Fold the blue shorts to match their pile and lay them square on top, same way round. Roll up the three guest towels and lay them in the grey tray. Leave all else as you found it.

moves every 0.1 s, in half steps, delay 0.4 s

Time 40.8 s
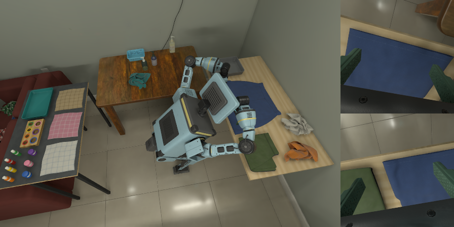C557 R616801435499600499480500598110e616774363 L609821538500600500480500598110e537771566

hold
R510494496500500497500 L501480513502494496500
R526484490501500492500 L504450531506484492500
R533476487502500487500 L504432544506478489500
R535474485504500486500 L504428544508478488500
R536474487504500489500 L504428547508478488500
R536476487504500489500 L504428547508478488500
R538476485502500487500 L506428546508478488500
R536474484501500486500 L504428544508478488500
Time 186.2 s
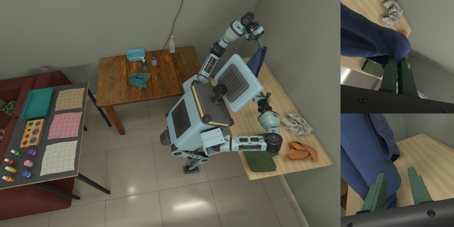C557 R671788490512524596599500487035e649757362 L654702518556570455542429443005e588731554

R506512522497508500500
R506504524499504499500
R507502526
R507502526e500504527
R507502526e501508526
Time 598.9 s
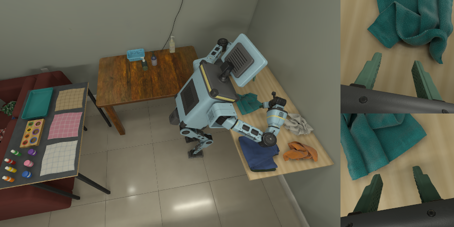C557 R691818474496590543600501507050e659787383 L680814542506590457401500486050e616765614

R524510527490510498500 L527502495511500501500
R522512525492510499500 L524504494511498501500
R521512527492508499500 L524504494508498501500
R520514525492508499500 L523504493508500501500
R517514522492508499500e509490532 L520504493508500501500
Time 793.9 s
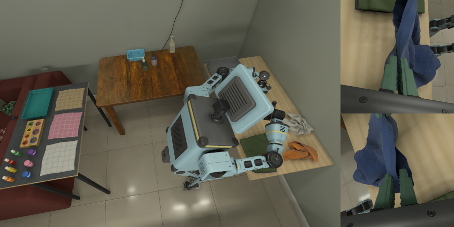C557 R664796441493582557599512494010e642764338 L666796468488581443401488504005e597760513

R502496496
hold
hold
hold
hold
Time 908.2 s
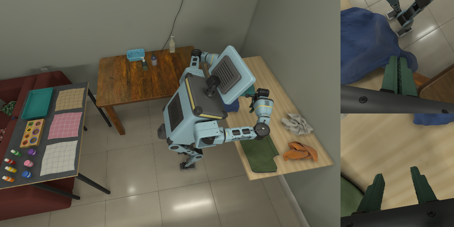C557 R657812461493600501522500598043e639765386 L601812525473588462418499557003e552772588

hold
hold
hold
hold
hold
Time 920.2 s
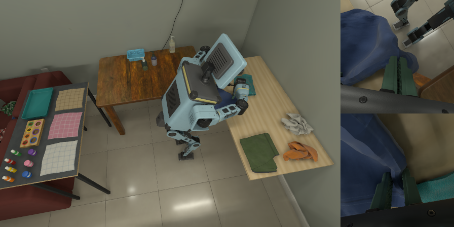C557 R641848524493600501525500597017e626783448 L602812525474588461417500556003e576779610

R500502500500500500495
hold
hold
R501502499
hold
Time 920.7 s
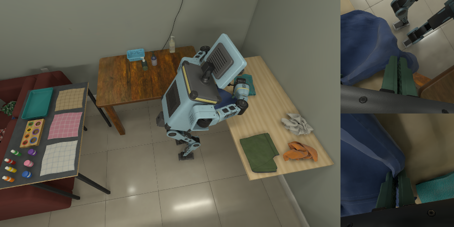C557 R640848524493600501525500597006e625783449 L602812525474588461417500556003e576779610

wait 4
R506494498
R509488495 L501498501
R510486494
R509486492500498500500 L501496501
R509484492
R512484492 L501496501
R512482492
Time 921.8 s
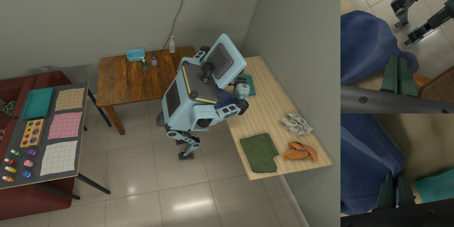C557 R642846523493600502525500597006e626782448 L602812525474588461417500556003e576779610

R512482492 L501496501
R510480494500498500500 L501496501
R512480492 L501496501
R510480491 L501496501
R510480491 L501494501
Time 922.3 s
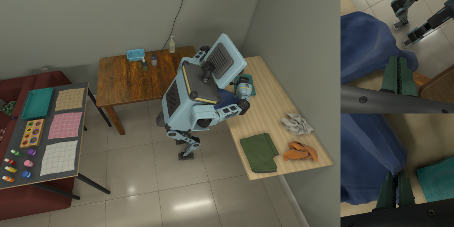C557 R645841521493600502524500597006e627780446 L602811525474588461417500556003e576779610

R510478491501498499500 L503494500
R509478489 L503494500
R508478488500498500500 L500494500
R508476488 L500492500
R506474489 L501492501
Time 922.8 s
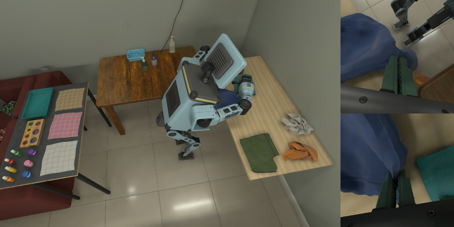C557 R648836519493600502523500597006e628777444 L602810526474588461417500556003e576779610

R506474489 L503492500
R505476488500504500500 L501492499
R504474486500506500500 L501492499501502501500
R504472486500506500500 L501492499
R502472487500506500500 L501490499
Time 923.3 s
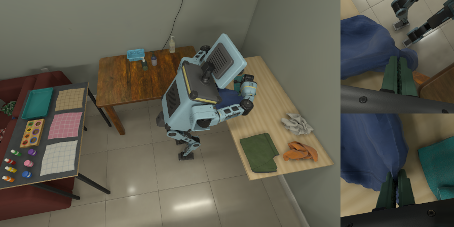C557 R650830516493600502522500598006e630774441 L603808526474588461417500556003e576778610

R502472487500506503500 L501488499
R504472486500506503500 L501488499
R504472486500506500500 L501488499500502500500
R504472486500506500500 L501488499
R504470486500506500500 L501486499
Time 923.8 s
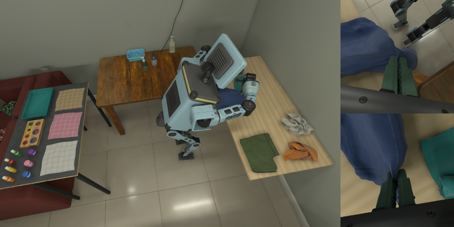C557 R651822512493600502527500596006e632770437 L603806526473588462418500557003e577777609

R502470485501506501500 L503486497
R502470485501506501500 L502484496499502501500
R504470486500506500500 L502484496
R502470487499506501500 L503484497
R502470485500508503500 L503484497
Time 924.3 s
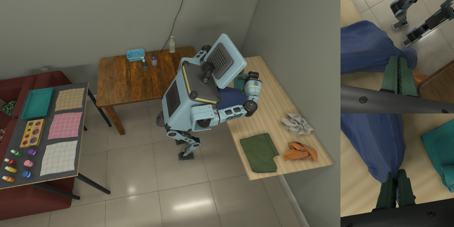C557 R652814508492600503532500595006e633766433 L604802525473588462418500558003e579776608

R502470485501508501500 L503484497500502500500
R502470485500506500500 L502482496
R504470486500506500500 L500482497
R504470486501506501500 L501482499
R502470485501506501500 L503482497500502500500
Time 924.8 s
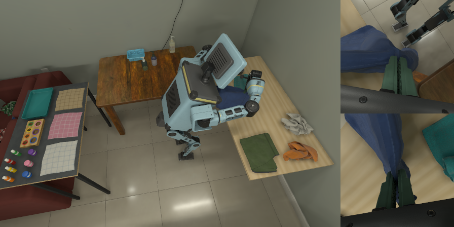C557 R653806504491600504539500592006e633762430 L605798524472588462419500558003e581775607

R504470486501506501500 L503482497
R504472486500506503500 L504482499
R504472486500506503500 L504482499
R504472486501506501500 L503482497
R504472486501508501500 L503480497501502501500
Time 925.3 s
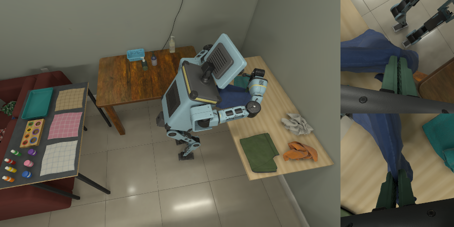C557 R653798500490599505544499590006e634759426 L606793523472588462420500560003e583773606

R504472486501506501500 L504478499e509484495
R504474486501506501500 L504480499500502500500e507484493
R504474486501506501500 L504480499e507488493
R504472486501506501500e498476489 L504480499e509488492
R505476488501506501500e497474487 L504480499501502501500
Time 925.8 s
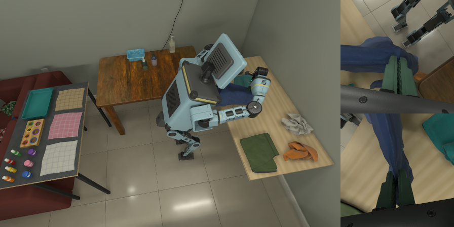C557 R654790497488599507549500587006e634755422 L607788523472588462420500560003e586769604

R505474488501506501500e498476489 L504478499
R505476488500506503500e498484491 L504478499
R505476488501506501500e498484491 L504480499e506492498
R505478488501506501500e496482490 L506482500e509492492
R502478487e495480491 L504480499500502503500e507492493
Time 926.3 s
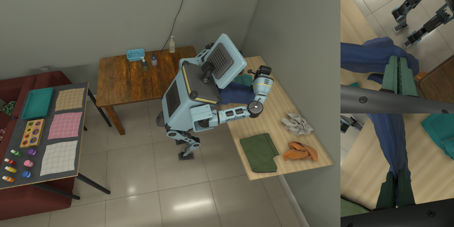C557 R654784494487599509553499585006e633750420 L609782522472588463421500561003e588767603

R504476489500504500500e494478490 L504478499
R505480488501506501500e496480493 L504482499501502501500
R505480488501506501500 L504482499
R504480489501504501500 L504482499
R503482492500504503500 L504482502
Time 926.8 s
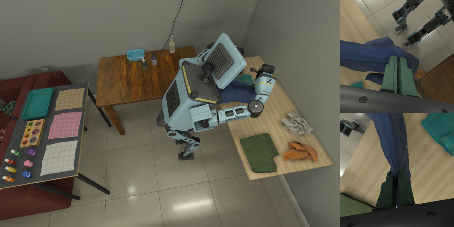C557 R655777491486598511557500582006e632744417 L611776522471588462421500561003e591764600

R505482490 L504482502
R505484490500504500500 L504484499
R503484492 L503486500501502501500
R503490495500504500500 L501492501
hold
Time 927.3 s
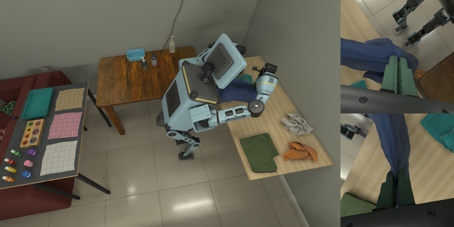C557 R655772489484598512560500580006e631742416 L612772521471588463421500562003e592761599

R503500497
hold
hold
hold
hold
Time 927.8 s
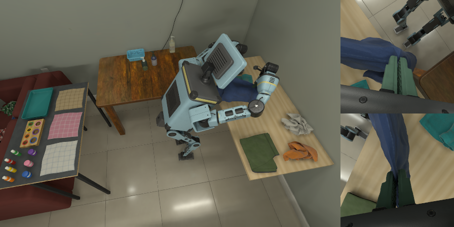C557 R655770488484598513562500578006e631741415 L613769521471588463422500562003e594760597

hold
hold
hold
hold
hold
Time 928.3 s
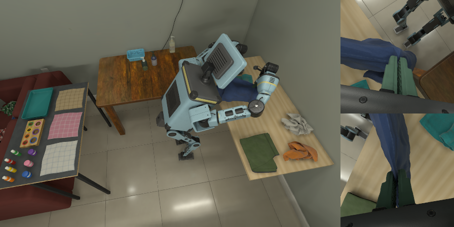C557 R655770488484598513562500578006e631741415 L613769521471588463422500562003e594760597

hold
hold
hold
hold
hold
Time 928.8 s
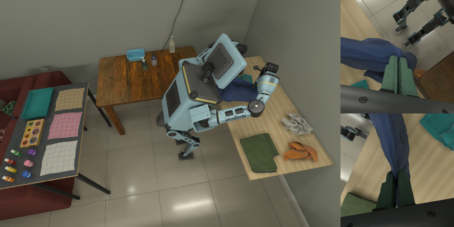C557 R655770487484598513562500578006e631741415 L613769521471588463422500562003e594760597

hold
hold
hold
hold
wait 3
R498496494 L494500500
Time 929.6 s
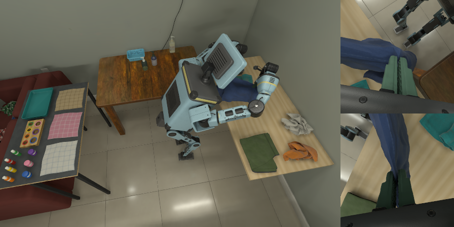C557 R655770487484598513562500578006e631741415 L613769521471588463422500562003e594760597

R491492490500502500500 L493500498
R488490487500504500500 L492500497
R490492485500504500500 L492502497503502500500
R488492487500504500500 L492502497
R487490485500504500500 L492500497
R485488484500504500500 L490500498
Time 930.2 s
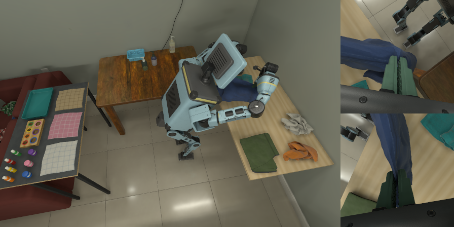C557 R654769486484598513563500578006e631740413 L613769520471588463422500562003e594760597

R484488485500506500500 L489502496503502500500
R484488485501506501500 L490502495
R484488482501504501500 L492502494
R484488482500504500500 L491502492503502500500
R481488482500506500500 L489502494
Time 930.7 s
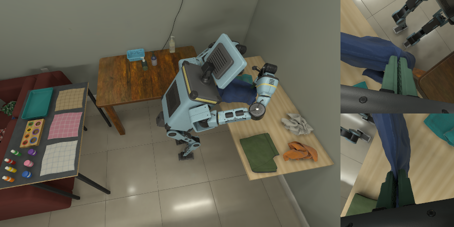C557 R650766483484598514566500575006e630740408 L611769519471589464422500563003e594760597

R478486482500506500500 L489500494
R478486482500506500500 L491500492
R480486480501506501500 L491502492503502500500
R480486480501506501500 L491504492
R478486482501506501500 L489504491
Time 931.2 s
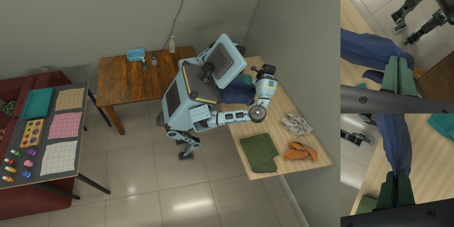C557 R644763478484597516569499572006e630739402 L609770517471589465423500564003e595759596

R477486480501506501500 L489502491503502500500
R477486480501508501500e490488477 L489502491
R477486480501510501500e487486474 L491504490
R476486479501508501500 L491504490
R476484479501508501500 L489504488
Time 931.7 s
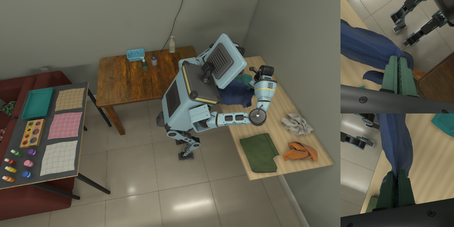C557 R638760474484597518573499568006e628737396 L606770514472590466424500564003e596759595

R477484480501510501500 L489504488
R477484480501510501500 L489504488
R477484480501508501500 L491504487
R476486479501508501500 L491504487
R476486479501508501500 L492506488
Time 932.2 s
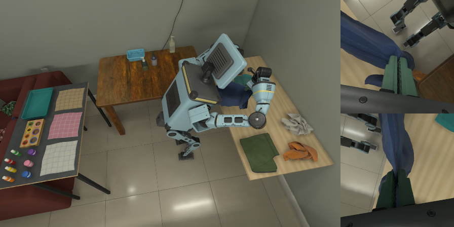C557 R632756469484597521578499562006e625735389 L604770511472590467424500565003e597758593

R476486481501508501500 L492506488
R476486481501508501500 L492506485
R477488480501508501500 L492508485
R477488480501508501500 L495508486e505494493
R478490482501508501500 L495508486
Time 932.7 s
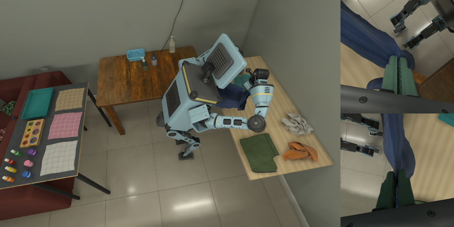C557 R625752464485596524583499556006e622734382 L602771507472590467424500565003e599758591

R478490482501508501500 L495508486
R477492483501508501500 L495508486
R478492484503510500500 L498510486
R480492483503510500500e480492475 L500512484
R480494483501510501500 L498514483
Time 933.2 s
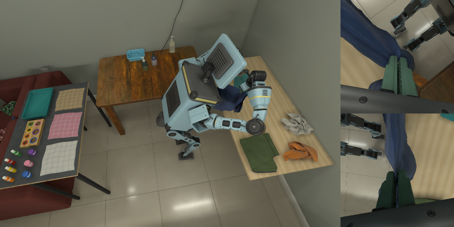C557 R618750459486595526587500549006e619733377 L601773502471590467424500565003e601757588

R480494486501510501500 L498516483
R481494487501510501500 L498518483
R482494489501510501500 L498518483
R484494488503508500500 L501518483
R484496488503508500500 L501518483
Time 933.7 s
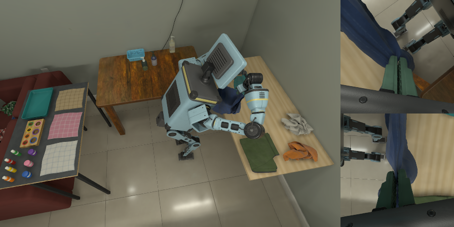C557 R613749455488595529591499541006e615732371 L600775497471590467424500565003e603757585

R485496489501508501500 L500518484
R486496491501506501500 L501516489
R492496494 L500512494
R497496497500502500500
hold
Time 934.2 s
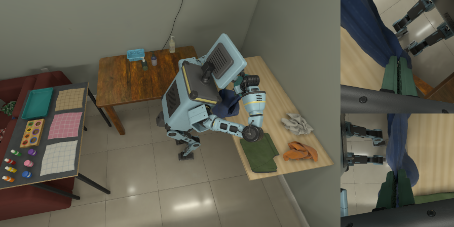C557 R608748452490594532594499533006e611732366 L600779492471590467424500565003e606759581

hold
hold
hold
hold
hold
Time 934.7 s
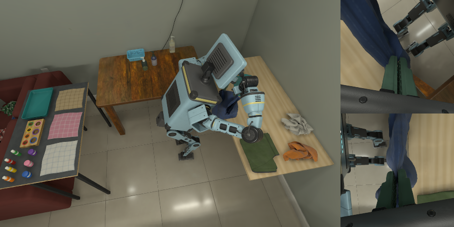C557 R606748451490594532595500530006e610732364 L600780491471590467424500565003e607760580

hold
hold
hold
hold
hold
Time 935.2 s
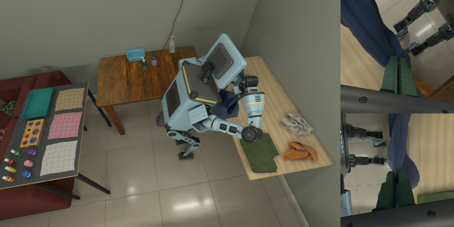C557 R606748451490594532595500530006e610732364 L600780491471590467424500565003e607760580

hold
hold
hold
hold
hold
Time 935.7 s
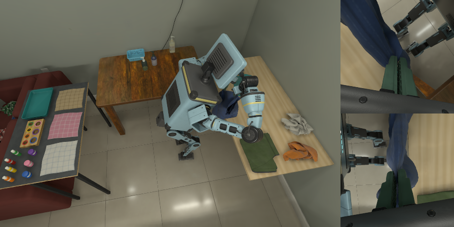C557 R606748451490594532595500530006e610732364 L600780491471590467424500565003e607760580

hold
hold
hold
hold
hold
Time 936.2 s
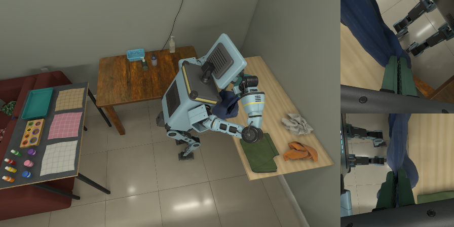C557 R606748451490594532595500530006e610732364 L600780490471590467424500565003e607760580

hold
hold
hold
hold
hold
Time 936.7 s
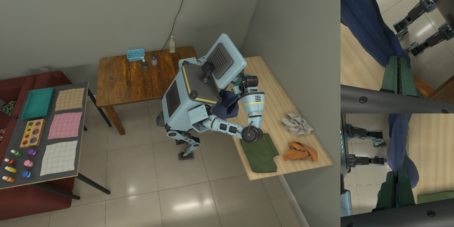C557 R606748451490594532595500530006e610732364 L600780490471590467424500565003e607760580

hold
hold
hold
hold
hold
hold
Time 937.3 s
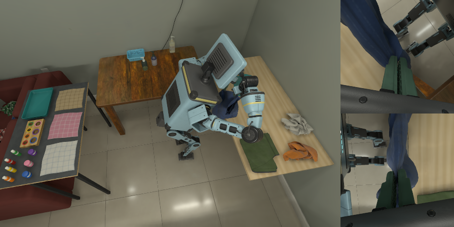C557 R606748451490594532595500530006e610732364 L600780491471590467424500565003e607760580

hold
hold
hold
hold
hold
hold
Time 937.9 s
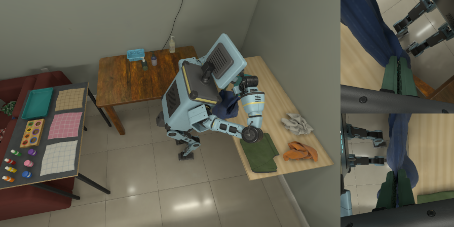C557 R606748451490594532595500530006e610732364 L600780491471590467424500565003e607760580

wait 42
R500506500 L501512501
R499516501 L501522501
R498520504497500500500 L500526503
R500522506 L500528503
R500524506 L500528503
R498524504497500500500 L501528501
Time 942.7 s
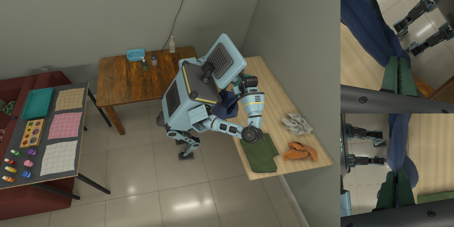C557 R606750451490594532595499530006e610733364 L601782490471590467424500565003e607761580

R499526501 L503528500
R500528503e499506496 L501530501
R501528501 L501530501
R500528500 L501530501e495512510
R501532499 L503534500
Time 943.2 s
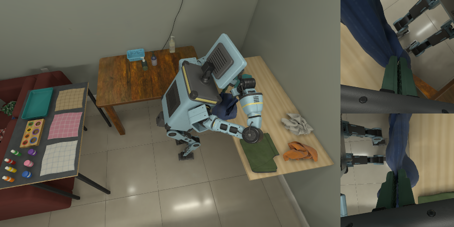C557 R606756452491595530595500530006e612735365 L601789491471590467424499565003e607764581

R503536500 L503536500
R503536500499500501500 L503538500
R503536500 L504540502
R504536499 L504540502
R506536500 L504538502
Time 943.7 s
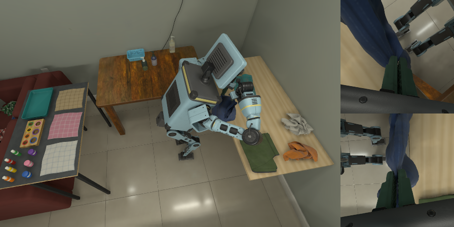C557 R606765453491595530595500530006e612738363 L601798491471590467424499565003e606769582

R506534500 L504534502
R508530501 L507530502
R510522499 L510526502
R511520501499498499500 L510520502
R518516503499496499500e503504500 L514516504
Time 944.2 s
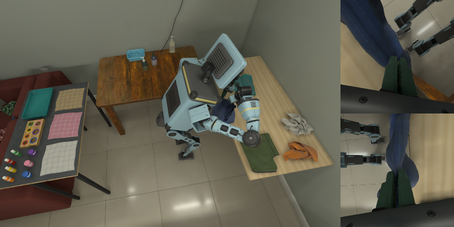C557 R607776453490595529595501530006e613743362 L602808491471590467424499565003e605775583

R527512503500496500500 L520514504
R535510504 L525512504
R541510504500496500500 L528512505
R546510504500496500500 L531512505e501498499
R548510506500496500500 L531510505
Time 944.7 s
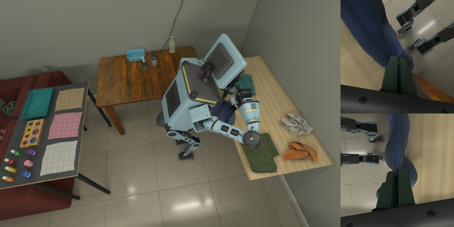C557 R611782453490595529595500532006e614746362 L605814491471590467424499565003e604779583

R548510506 L531510505
R548510506500496497500 L528510505
R544512504500496497500 L525510504
R541514504500496497500e508506509 L524510503
R541516504500494494500e507504507 L524510503
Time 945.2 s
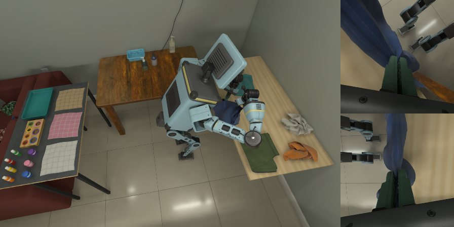C557 R623785455488595529593501536006e617750364 L614817492471590467424499565003e604780583

R542516505500494494500e508504509 L522512504
R542516505500496494500 L521512503
R541516504500496494500 L521510503
R541520504500496494500 L520510504
R541520504500496494500 L520508504
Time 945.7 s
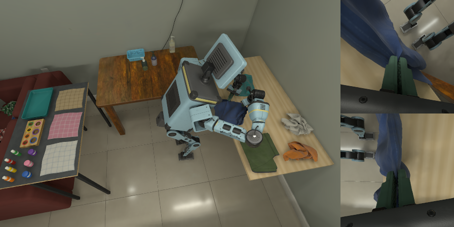C557 R635790456490595528592498540006e620752367 L621820493471590467424499565003e605781581

R539518505500494494500 L521508503
R539518505500494494500 L521510503
R539520505500496494500 L520510501
R541520504500496494500 L521508503
R539520505500494494500 L521508503500500497500
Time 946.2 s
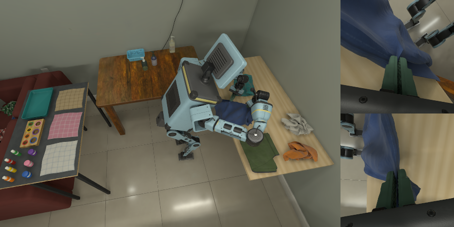C557 R647796458493596529589493544006e623756371 L627823494471590467424499565003e606782580

R539520505500494494500 L521508503
R539522505499496493500 L522510504
R539522505499496493500 L524510506
R538522504499494493500 L525510504501500499500
R538522504501494492500 L524508503
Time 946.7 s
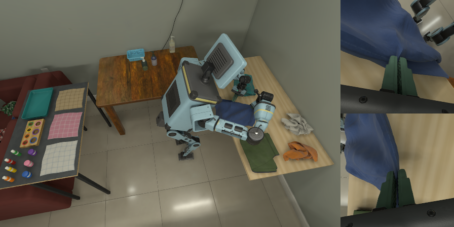C557 R657801460496596529587489548006e625759374 L632826495472590467424500565003e606783578

R537522505501494492500e506504513 L524508503501502499500
R537522505501494492500 L525508504501500499500
R537522505501496492500 L527508503501500499500
R535524504499496493500 L527508503501500499500
R535522504498494491500 L527508503
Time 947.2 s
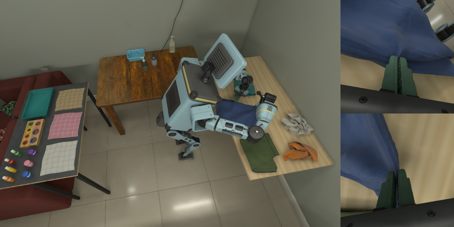C557 R668807461501596528583484553006e627762379 L639828496472590468424500565003e607784576

R534522505501494492500 L525508504501500499500
R532522503501494492500 L524508503
R532522503499494493500 L524508503501500499500
R532522503499496493500 L524508503503500497500
R531522505499496493500 L525508504
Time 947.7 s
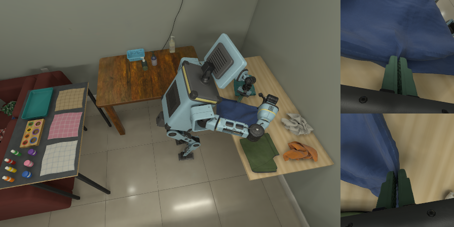C557 R678814462506596528579478557006e629764383 L646831497473591468424500565003e609784572

R530520503501496492500 L525508504
R530520503499496493500 L524508503501500499500
R530520503499496493500 L524506503503500497500
R527518503499496493500 L522506504
R517510501 L514504501
